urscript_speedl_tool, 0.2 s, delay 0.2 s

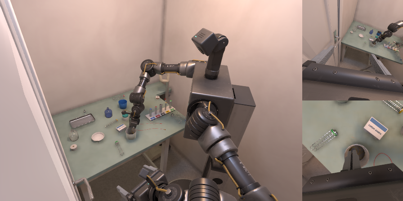R -137 957 1012, -32 95 -2, -8 0 100, 3. L -45 600 386, -59 48 65, 73 -3 69, 110. Base. Camera 1037, 1 56 83, 100 -3 0

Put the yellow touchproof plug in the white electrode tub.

speedl(in_tool([-0.038, -0.002, 0.079, 0.00, 0.00, 0.00]), a=5) # right
rq_move(255) # right
speedl(in_tool([0.000, 0.000, 0.000, 0.00, 0.00, 0.00]), a=5) # left
rq_move(0) # left
set_base([0.000, 0.000, 0.00])
